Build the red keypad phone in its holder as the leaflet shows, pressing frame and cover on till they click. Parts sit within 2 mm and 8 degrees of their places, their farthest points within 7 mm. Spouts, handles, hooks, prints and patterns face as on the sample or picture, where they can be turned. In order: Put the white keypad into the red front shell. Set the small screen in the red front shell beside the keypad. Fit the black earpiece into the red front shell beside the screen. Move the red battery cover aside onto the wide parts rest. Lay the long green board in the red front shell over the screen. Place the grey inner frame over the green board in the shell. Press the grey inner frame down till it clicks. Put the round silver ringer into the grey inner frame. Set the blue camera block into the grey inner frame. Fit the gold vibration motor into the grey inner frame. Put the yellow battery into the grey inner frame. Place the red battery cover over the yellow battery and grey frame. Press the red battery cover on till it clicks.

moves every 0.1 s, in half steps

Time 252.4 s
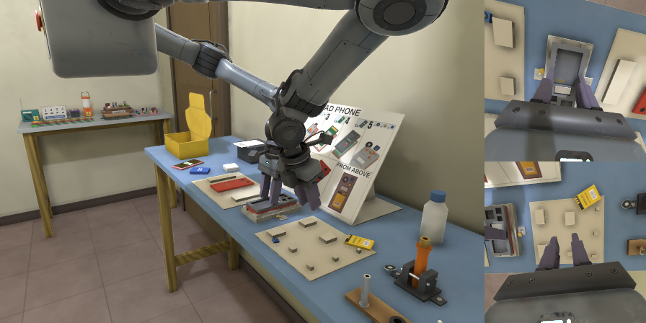C517 R540584433532592523559500419026e548478360 L518602480485599491451500587043e473499521

hold
L500504500
L500510500
L499512498
L499516498
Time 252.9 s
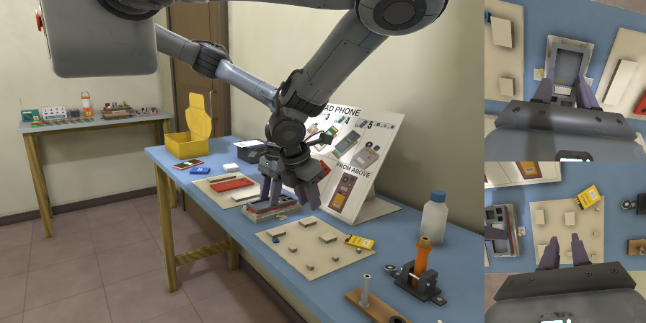C517 R540584433532592523559500419026e548478360 L518603480485599491451500587043e473500520

L499520498
L500524500
L498528501500500500500
L498530501
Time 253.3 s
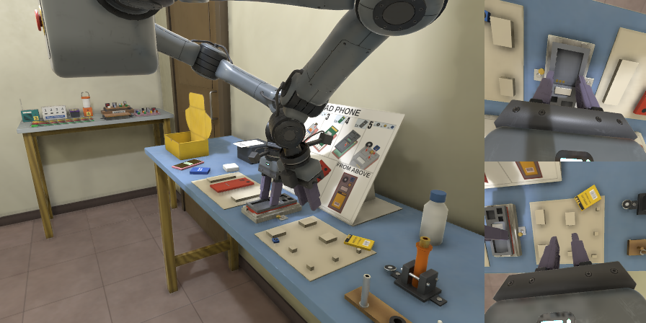C517 R540584434532592523559500419026e548478360 L518603480485599492451500587043e473500519

L498532501
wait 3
L496520502
L495508503500502500500
L494502506500512500500
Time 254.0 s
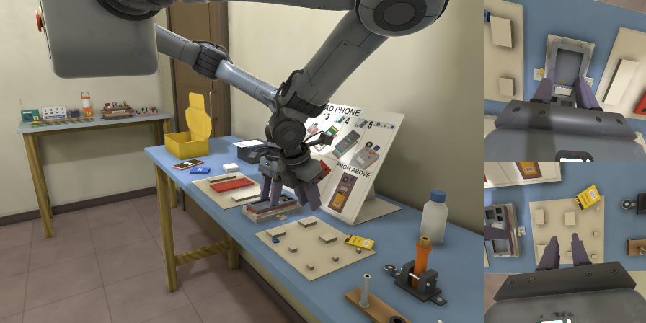C517 R540584433532592523559500419026e548478360 L518603480485599492451500587043e473500520

R502498499500500500510 L491496509498524501477
R509502495501504497500 L490492512499532503500
R520506487500508496500 L495490512501536502500
R537514476501516493500 L494492510499536503500
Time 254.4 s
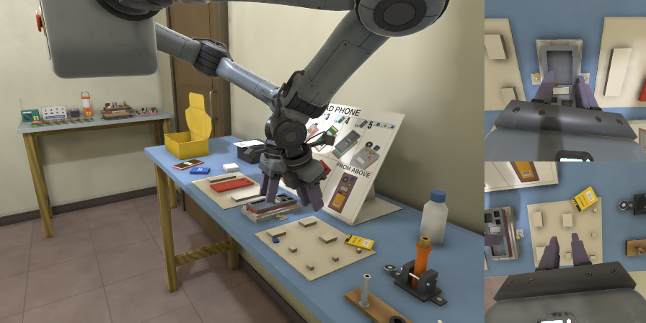C517 R542585432534591522556499417030e547478359 L516602483483598495472500596033e474498520

R553520468501524488500 L493492513498536501500
R564522459500530487500 L492492515500536500500
R570522456499532485500 L491492516501536502500
R572522453498532483500e497512499 L491492516501536502500e508478503
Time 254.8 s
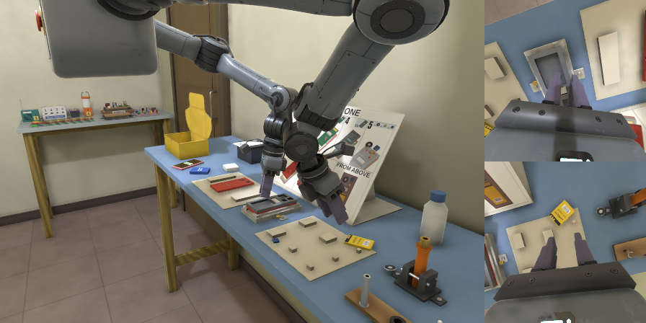C517 R556589424546588513537494407036e546481356 L514600486481598500499500600020e475495521

R571522454498532483500e498514505 L491494521501536502500
R571524454496532484500e500518509 L491494521501536502500
R568524453494532485500e499524516 L491496516501536502500
R558522460495528487500 L493496513501536502500
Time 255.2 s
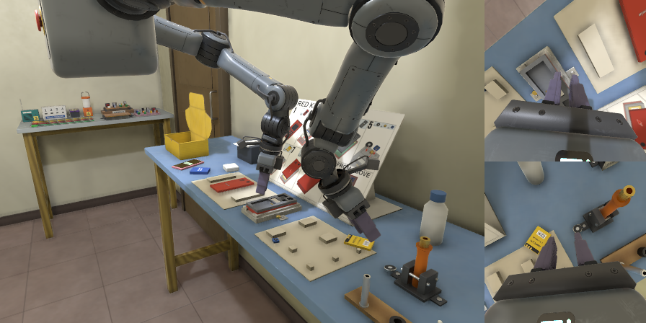C517 R571595413558581498513489401036e546485357 L512598490481598506527500596020e476491522

R547522469496524488500 L497498511501536502500
R538528473496518493500 L496498509501536502500
R530532480497512495500 L494498510501536502500
R519528485498508496500 L497498511501534502500
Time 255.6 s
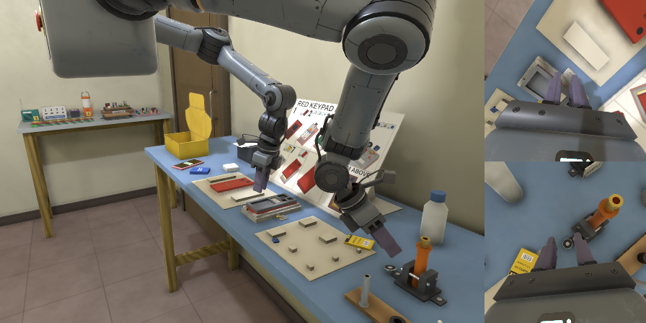C517 R580600407562577487498486401036e545490361 L511598492482598511553500585020e477488522

R511520490499504498500 L497498511501534502500
R505510497 L496498509500536500500
L497498511500536500500
L496498514501536502500
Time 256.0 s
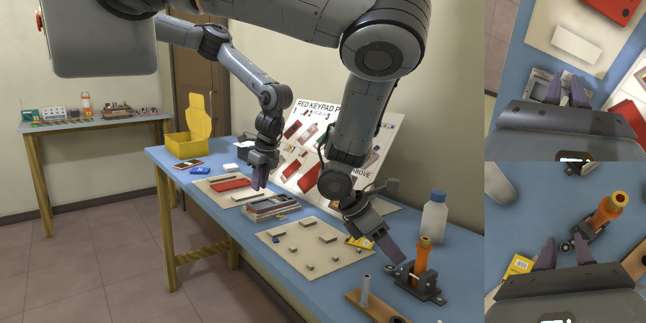C517 R582603406562577486496486401036e545492362 L510597494485598516574500568020e477485522

L497498511501536502500e504482500
L497498511503536501500e503480501
L497498511502536499500e502482504
L495500512501536502500e502486504
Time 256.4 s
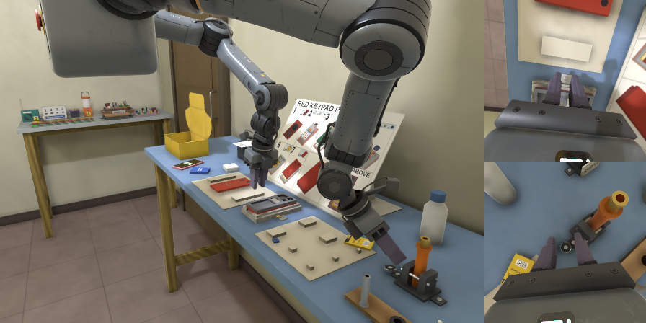C517 R582603406563577486496486401036e545491362 L509597497490597521590500545020e478482523

L495498512501536502500e495496512
L496498509502536499500e490502519
L495498512502536499500e492498515
L495498512503536501500
